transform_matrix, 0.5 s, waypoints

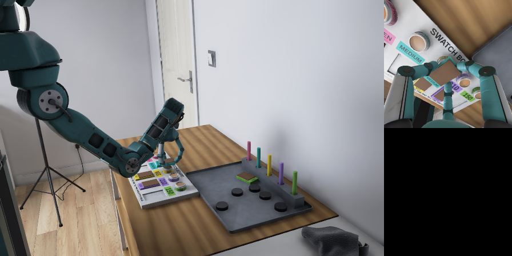R 472 246 68, 0 -1 -100, 27 -96 1, 48, tips 0 -32 152, 26 15 152, -30 17 152. Base. Camera 170 -941 618, 31 89 -32, 94 -34 -6
matrix: 0.962 0.273 0.005 0.472 0.273 -0.962 -0.006 0.246 0.003 0.007 -1.000 0.068; gripper: 0.048; thumb: 0.000 -0.032 0.152; index: 0.026 0.015 0.152; middle: -0.030 0.017 0.152
base: 0.000 0.000 0.000

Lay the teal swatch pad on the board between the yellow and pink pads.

matrix: 0.949 0.316 -0.003 0.386 0.316 -0.949 0.000 0.314 -0.003 -0.001 -1.000 0.057; gripper: 0.033; thumb: 0.000 -0.017 0.147; index: 0.012 0.007 0.147; middle: -0.015 0.005 0.146
